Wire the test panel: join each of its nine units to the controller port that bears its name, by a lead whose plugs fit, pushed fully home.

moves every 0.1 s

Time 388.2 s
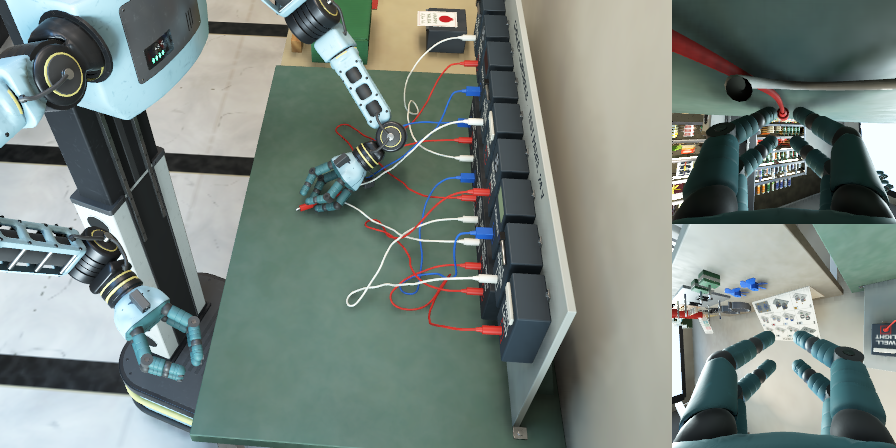C550 R442721370568537437568500573018t519483631i519517631m481517631r481483631e367640378 L485771498422553467539500408016t518517631i519485631m481485631r481515631e486694559

L497501500t500499500i500502500m500504499r500497499
Lt500497499i500505499m500505498r500495498
hold
Lt500497500m500504499r500496499
Lt500497499i500505498m500503499r500497499
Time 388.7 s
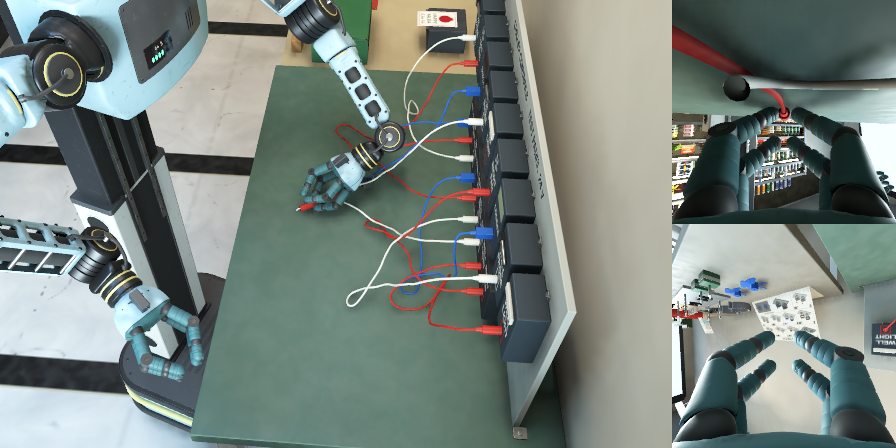C550 R442721371568537437568500573018t519483631i519517631m481517631r481483631e367640378 L485771498422553467539501408011t518515630i519487630m481490630r481510629e486694559

Li500505498m500503499r500497499
Lt500497499i500505498
L499500501t500501501i500499501m500497501r500503501
Lt500500501i500500501m500500501r500500501
Lt500501501i500499501m500499501r500501501
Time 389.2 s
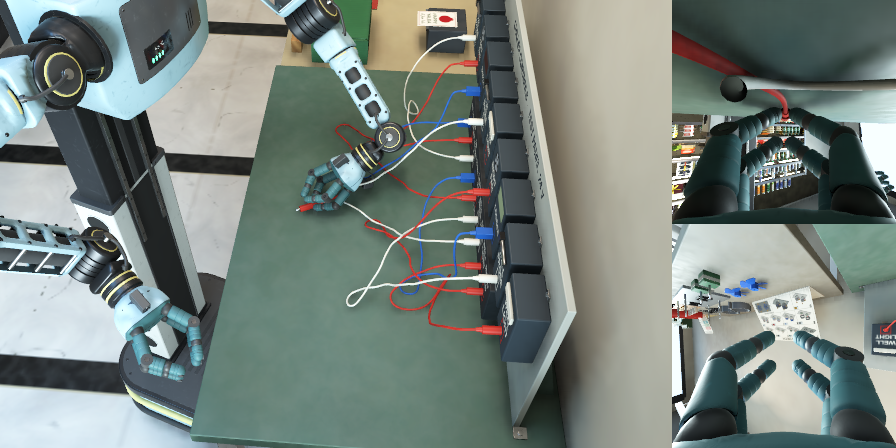C550 R442721370568537437568500573018t519483631i519517631m481517631r481483631e367640378 L485771498422553467539500408006t518513630i519490629m481491630r481510629e486694559

Lt500499500i500501500m500502500r500499500
L499501501t500496499i500505498m500506498r500495498
L499502501i500506498m500506498r500494498
Lm500506498
Lt501497499r500495499
